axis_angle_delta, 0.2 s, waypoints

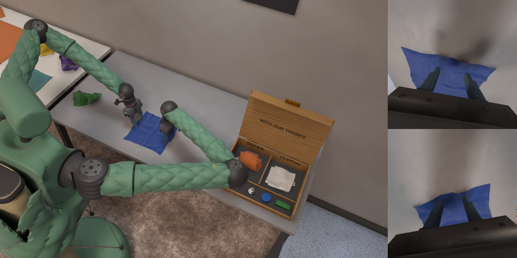R 608 -286 852, 0 2 -100, -100 9 0, 47. L 632 -78 840, -2 -28 -96, 100 -6 0, 57. Base. Camera -353 -814 2258, 58 23 -78, 42 -91 4

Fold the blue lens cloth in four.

right position: 0.4 0.4 -0.5; rotation: -0.32 -0.04 0.95 1.3; gripper: 4.6
left position: -0.3 0.1 0.1; rotation: 1.00 -0.03 0.07 7.4; gripper: 5.1
